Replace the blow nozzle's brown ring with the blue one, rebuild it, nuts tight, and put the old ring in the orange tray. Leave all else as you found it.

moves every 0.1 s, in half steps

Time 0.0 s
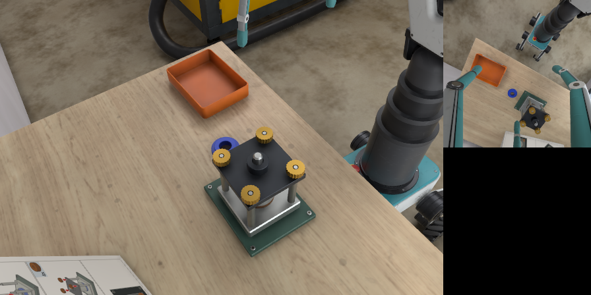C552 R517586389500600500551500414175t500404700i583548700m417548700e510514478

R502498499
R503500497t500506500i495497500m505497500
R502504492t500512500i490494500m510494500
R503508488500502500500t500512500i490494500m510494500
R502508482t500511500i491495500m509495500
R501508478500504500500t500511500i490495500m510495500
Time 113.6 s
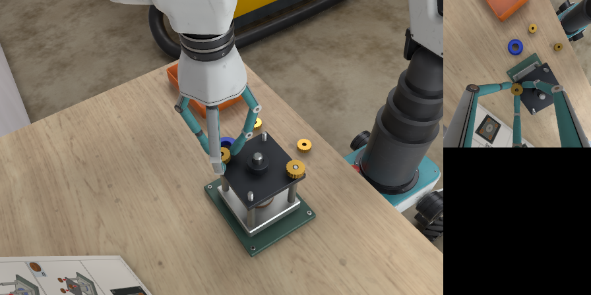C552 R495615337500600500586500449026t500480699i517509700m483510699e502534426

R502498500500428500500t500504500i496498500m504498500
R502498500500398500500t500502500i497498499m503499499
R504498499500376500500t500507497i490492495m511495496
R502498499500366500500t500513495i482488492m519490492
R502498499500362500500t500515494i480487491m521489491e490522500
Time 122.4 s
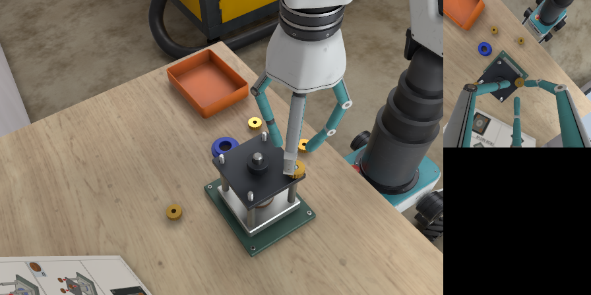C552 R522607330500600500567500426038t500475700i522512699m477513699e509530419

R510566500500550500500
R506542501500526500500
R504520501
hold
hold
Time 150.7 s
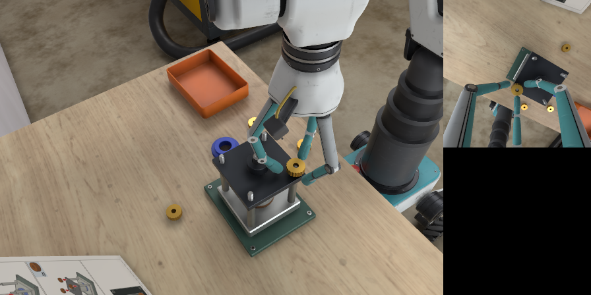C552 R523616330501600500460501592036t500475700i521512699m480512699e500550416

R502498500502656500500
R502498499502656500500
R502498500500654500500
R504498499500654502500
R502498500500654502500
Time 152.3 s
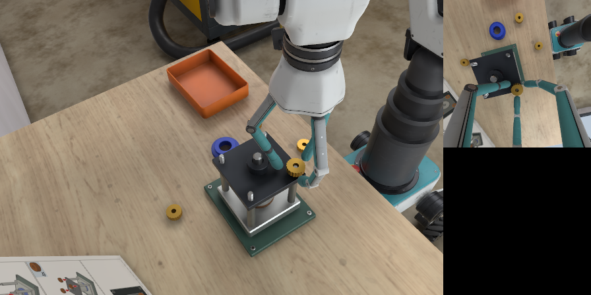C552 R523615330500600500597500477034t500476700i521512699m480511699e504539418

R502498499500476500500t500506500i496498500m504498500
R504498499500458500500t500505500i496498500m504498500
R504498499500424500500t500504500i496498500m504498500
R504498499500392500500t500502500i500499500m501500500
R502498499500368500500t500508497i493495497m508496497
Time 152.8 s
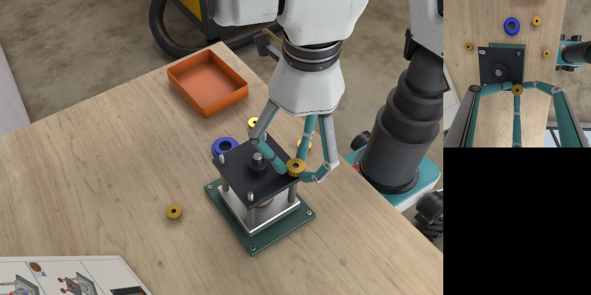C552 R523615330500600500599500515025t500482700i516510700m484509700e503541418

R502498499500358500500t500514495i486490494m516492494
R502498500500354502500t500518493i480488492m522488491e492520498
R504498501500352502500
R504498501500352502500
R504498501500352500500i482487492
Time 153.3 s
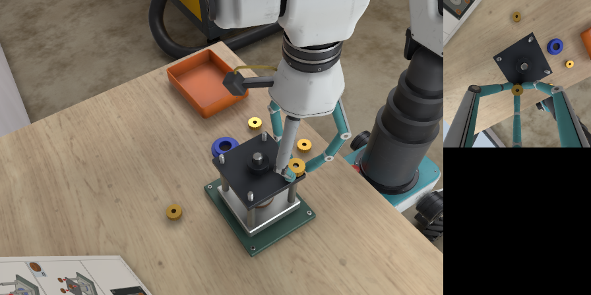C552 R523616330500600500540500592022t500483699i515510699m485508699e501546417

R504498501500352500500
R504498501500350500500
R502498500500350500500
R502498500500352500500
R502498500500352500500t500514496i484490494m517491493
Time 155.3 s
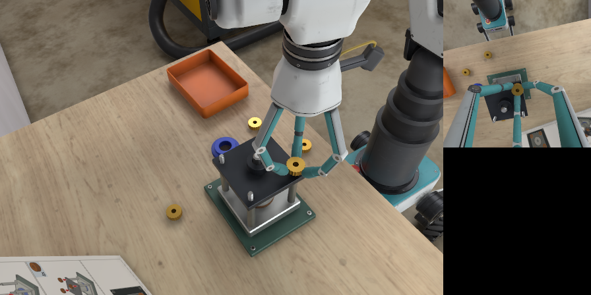C552 R523615330500600500482500402021t500484699i515509699m485509699e499557415

R504486499500504500500
R504476499500510500500
R508458502500532500500
R511450507500556500500
R522460520500580500500t500515495
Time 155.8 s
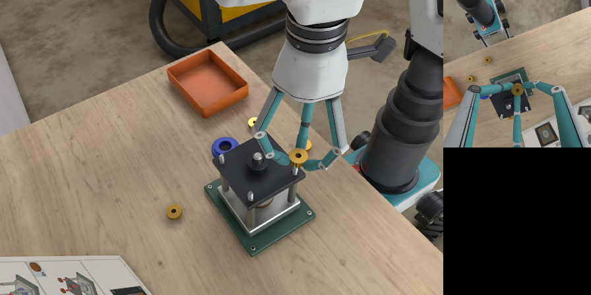C552 R523609331500600500463500407021t500484699i515509699m485509699e500554415

R533482531500596500500
R540510539500608500500e487492526
R540530539500616500500e487494526
R538542536500624500500
R536548536500628500500
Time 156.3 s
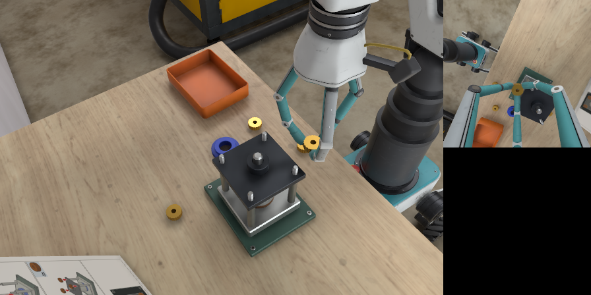C552 R530612338500600500408500460021t500484699i515509699m485509699e498552420

R537552534500632500500
R533556531500634498500
R532558529500634498500
R530560528500634500500
R529562526500630500500e493506511
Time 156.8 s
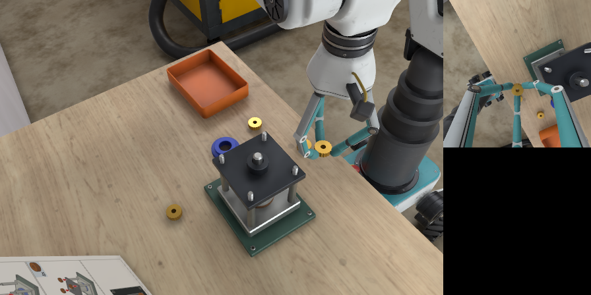C552 R537624345500600500413500550021t500484699i515509699m485509699e496553423

R527562523500626500500e496500509
R524564520500620500500
R520564519500612500500
R516566517500602498500
R514566512500590498500
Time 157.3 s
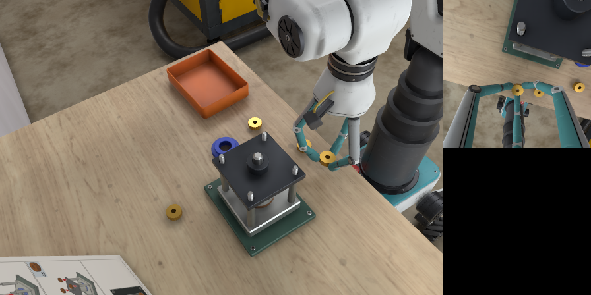C552 R541638349500600500475500597021t500484699i515509699m485509699e495554424

R509556506500564500500
R508540502500538500500
R504522501m520487491
hold
hold
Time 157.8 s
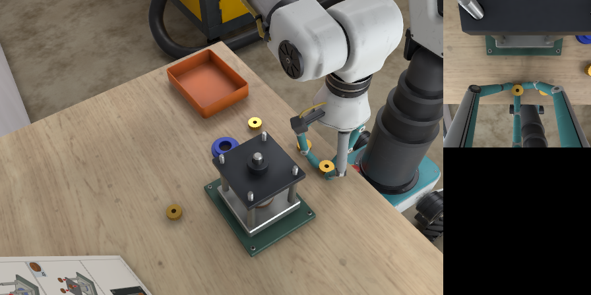C552 R541645349501600500498500600021t500484699i515509699m485509699e494557424

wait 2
Rt500508498i490494496m510493496
Rt500501500i500500501m500500501
Rt500499500i501500500m499500500
Rt500499500i501501500m499501500
Rt500498499i502501499m499501499
Rt500498500i502501500m498501500
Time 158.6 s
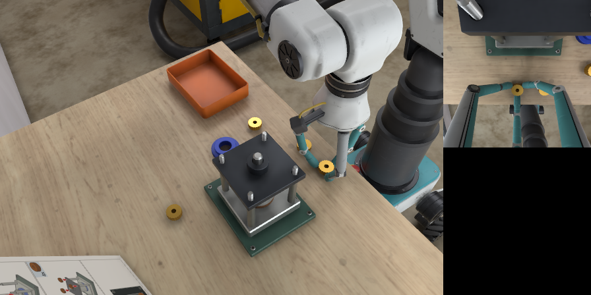C552 R541645349501600500498500600027t500481699i517511699m483510699e494557424

Rt500491500i507504500m493504500
Rt500490500i508504500m492505500
Rt500492500i507503500m493504500
hold
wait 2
R504494499
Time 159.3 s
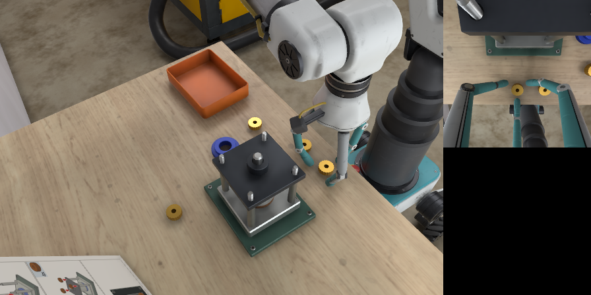C552 R541645349501600500498500600047t500470699i526515699m474515699e494557424

R504486499
R502464499
R500430498
R489400493
R476378488
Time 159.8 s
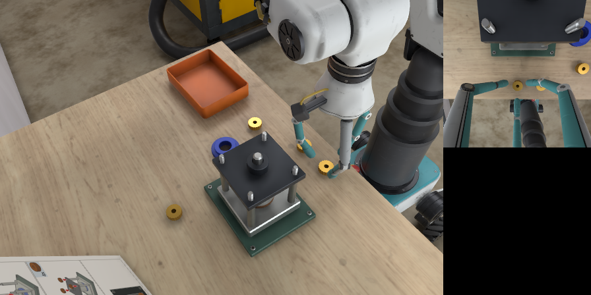C552 R541636349500600499498501600047t500470699i526515699m474515699e495553425

R458372477
R442374469
R427382461e515454506
R416394458
R407410452
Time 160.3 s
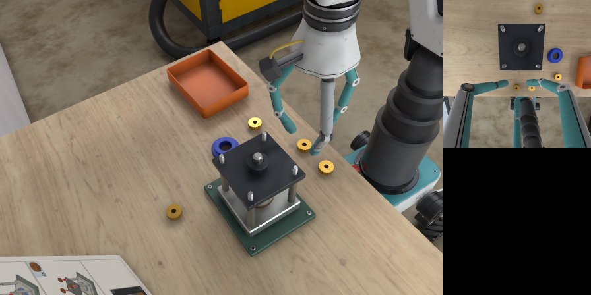C552 R528612343501600500498500600047t500470699i526515699m474515699e498543427

R399428450
R407462452
R425502463
R451542475
R475570485
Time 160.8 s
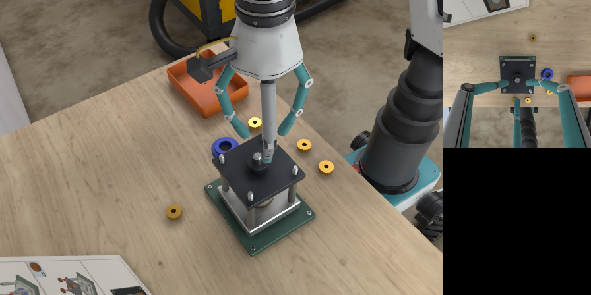C552 R511606334501600500498500600047t500470699i526515699m474515699e499544422

R491576494
R500562498
R504538501
hold
R504506499
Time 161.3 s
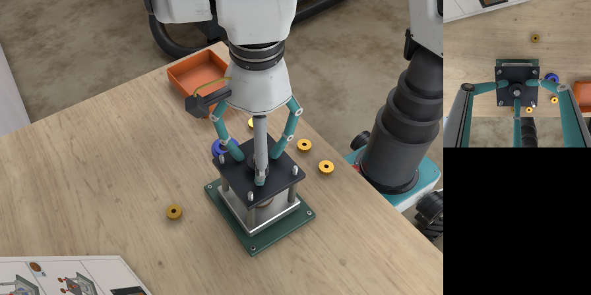C552 R509617334500600500498500600047t500470699i526515699m474515699e497549422

hold
Ri500501501
hold
Rt500502501i499500501m502499501
Rt500507500i494497500m507496500
Rt500512500i490494500m510494500
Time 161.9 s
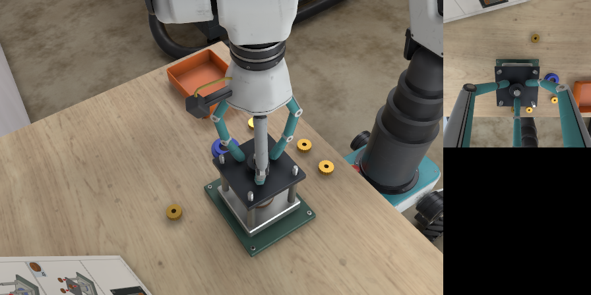C552 R509617334500600500498500600039t500475700i523514699m477513700e497549422

Rt500501500i499499500m501499500
Rt500505498i494496498m506497498
Rt500511496i488493495m513492495
Rt500519494i478487492m523487492
hold
R502498500m520488493
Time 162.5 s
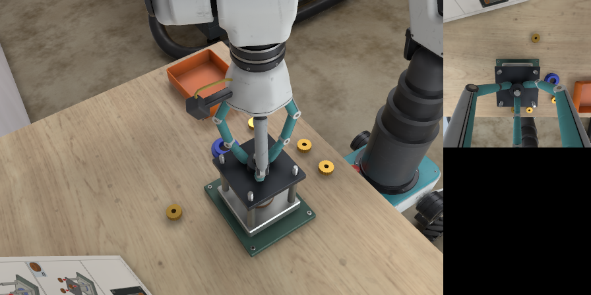C552 R509617334500600500498500600028t500480698i518510698m483510698e497549422

R502490500
R502476500
R502448500
R502420500
R500398502
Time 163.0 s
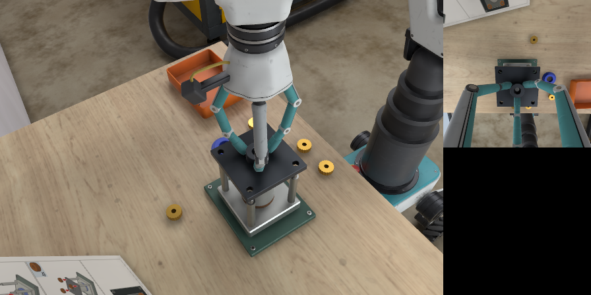C552 R509609334501600500498500600028t500480698i518510698m482510698e498547422

R488394507
R467412516
R441438529
R416476541
R399508549
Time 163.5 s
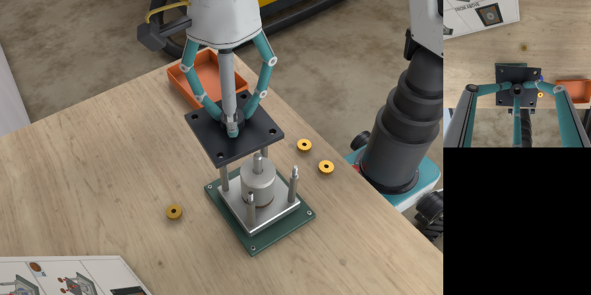C552 R498596339501600500498501600028t500480698i518511698m482510699e499541426

R394538552e469526548
R397558550501500502500
R404572546m521488492
R411584544
R420594538
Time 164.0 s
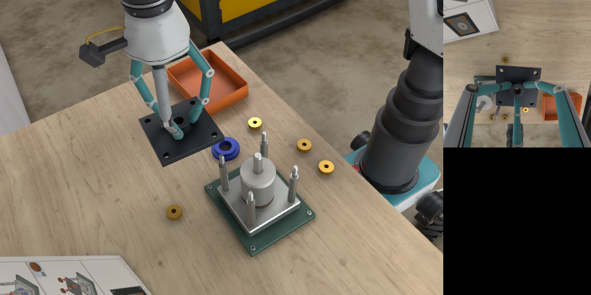C552 R477610349500600500498500600028t500480698i518511698m482510699e493548435

R429606536
R443614529
R455618524
R469614517
R483604510
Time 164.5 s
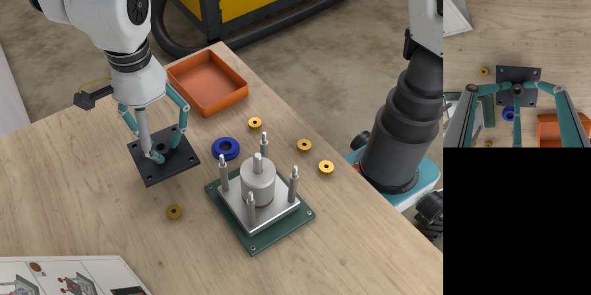C552 R466634354500600500498500600028t500480698i518511698m482510699e488560441

R493578504
R500550502
R502524500
hold
hold
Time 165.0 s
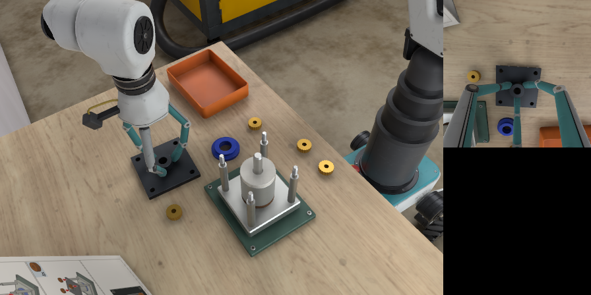C552 R466643354500600500498500600028t500480698i518511698m482510698e487565441

R502500500500500500500
hold
hold
R502496499
Rm521489492
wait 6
R504498501t500511497i486491495m515492495
Rt500503499i496497499m505498499
R504500501t500499500i501500500m499500500
Rt500499500i501501500m499501500
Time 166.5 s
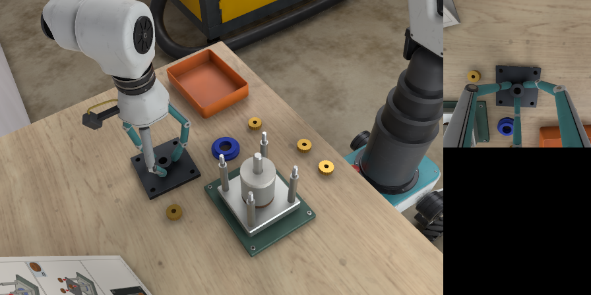C552 R466643354500600500498500600031t500478698i519511699m481511699e487565441

Rt500499500i501501500m498501500
Rt500498500i502501500m498501500
Rt500493500i506503500m494504500
Rt500487501i513507501m487508501
Rt500483501i518510501m482510501
Rt500484501i517510501m482510501
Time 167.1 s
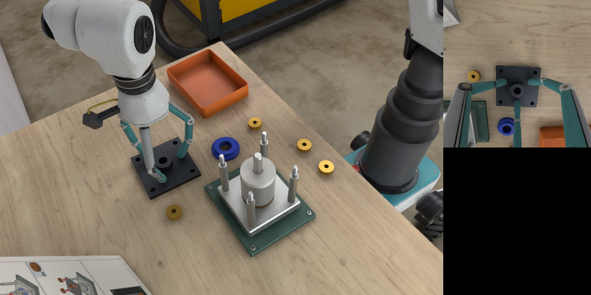C552 R466643354500600500498500600063t500463699i533519699m467519699e487566441

Rt500488500i513507500m487507500
Rt500493500i508504500m492504500
Rt500506500i493496500m507496500
Rt500517498i480489498m520489498
Rt500524496i471484495m529483495
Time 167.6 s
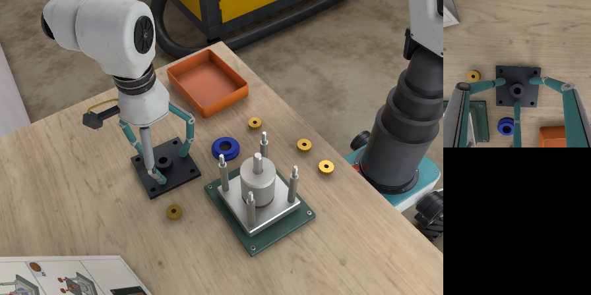C552 R466643354500600500498500600053t500467698i528516698m472517698e487566441

Ri477486495m523486495
R502496499t500503500i494496499m506496499
R502488499t500485504i516510504m484510504
R502476499t500479504i521514504m479513504
R504450499t500486502
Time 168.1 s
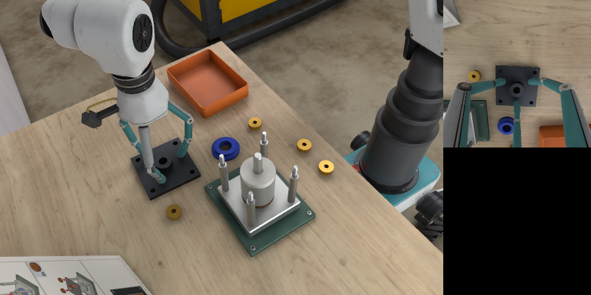C552 R466641354500600500498500600068t500460700i535520700m465520700e487565441

R509422498t500496500i505503500m495503500
R523398491t500502500i498498500m502499500
R540386481t500502500
R561388472m502499500
R577394464
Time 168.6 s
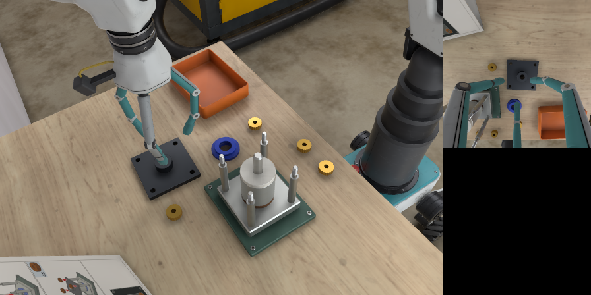C552 R472621351500600500498500600068t500460700i535520700m465520700e489556439

R591402459
R598410456
R605418452
R607426451
R612438448
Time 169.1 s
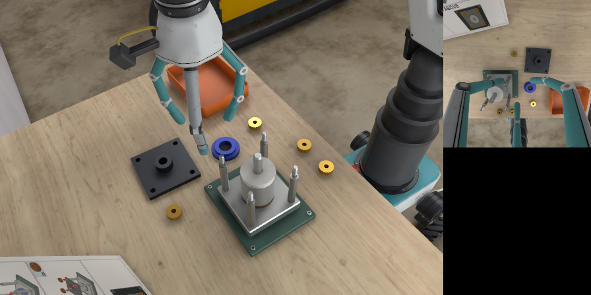C552 R492604342500600500498500600068t500460700i535520700m465520700e495547431

R612452448e536466447
R600480455
R581512465
R553552478
R530582489
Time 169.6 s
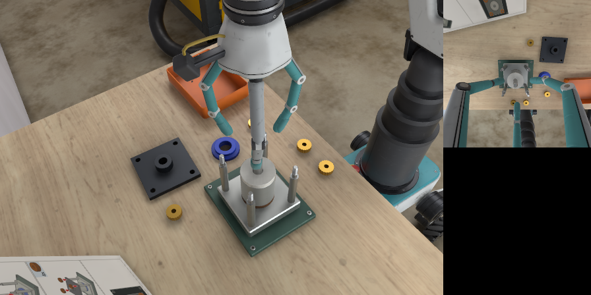C552 R508605334499600500498500600068t500460700i535520700m465520700e500543422

R514600495
R507598498
R504576499
R504550501
R502526500
